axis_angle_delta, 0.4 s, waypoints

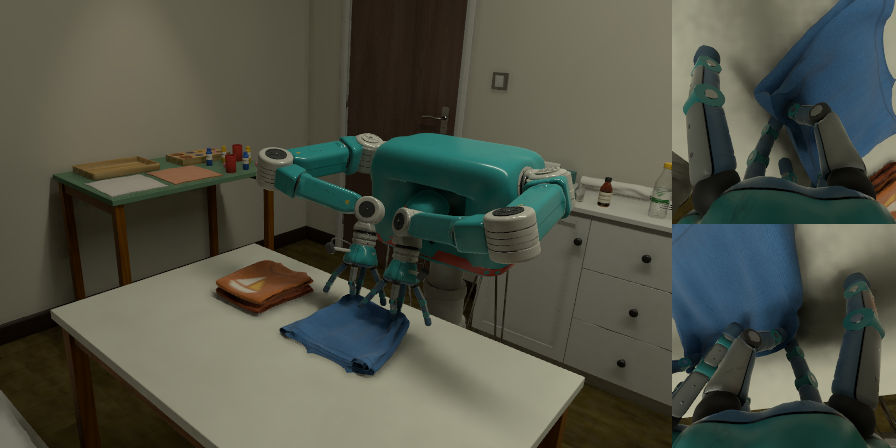R 361 -46 51, 35 12 -93, -88 -30 -37, 0, tips 0 -6 122, 76 0 122, 0 6 126, -76 0 122. L 365 82 50, 35 12 -93, 88 30 37, 2, tips 0 8 123, 79 0 121, 0 -7 124, -85 0 118. Base. Camera 1285 717 655, -70 -63 -33, -68 74 3

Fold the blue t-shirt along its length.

right position: -1.0 0.0 -2.0; rotation: 0.52 0.86 0.05 0.1; thumb: 0.0 1.5 -0.9; index: 0.0 0.0 0.0; middle: 0.0 -2.9 -2.0; ring: 0.0 0.0 0.0
left position: -1.0 0.0 -2.0; gripper: 0.0; thumb: 0.0 -1.5 -1.0; index: 0.0 0.0 0.0; middle: 0.0 2.5 -1.8; ring: 0.0 0.0 0.1
base: 0.0 0.0 0.0
